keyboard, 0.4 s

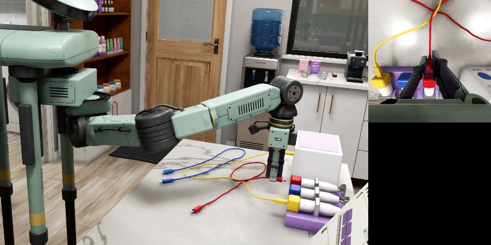R 280 451 1024, -1 100 1, 30 -1 96, 11. Base. Camera 1375, 2 29 96, 100 -5 0

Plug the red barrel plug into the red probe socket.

> d11 s5 q1 x11
